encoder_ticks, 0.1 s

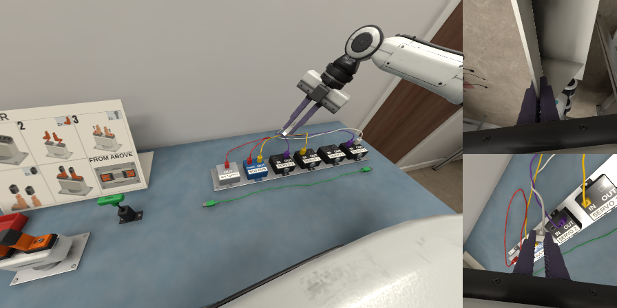R joints 101 75 -91 95 108 -82 83, 481 -364 1017, 19 32 -93, -85 -42 -32, 15. L joints 71 112 -119 69 125 -83 -141, 18 616 809, -21 -49 -85, 96 5 -27, 3. Torso joints 363. Base. Head -20 46. Camera 146 -28 1333, 65 -24 -72, -34 -94 0
3198,2898,1013,3134,3272,1112,2990,15,2855,3321,691,2830,3468,1109,441,3,363,0,0,2048,1819,2570

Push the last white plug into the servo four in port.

3204,2946,1024,3178,3211,1102,2909,0,2854,3322,694,2831,3467,1108,442,0,363,0,0,2048,1821,2569
